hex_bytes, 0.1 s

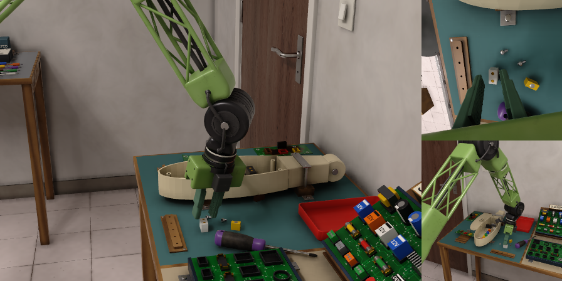R -13 585 1075, -21 97 11, 90 15 41, 28. Base. Camera 1414, 0 36 93, 100 0 0

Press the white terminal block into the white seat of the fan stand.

7F27F47FB76F7778DFBC1800800800
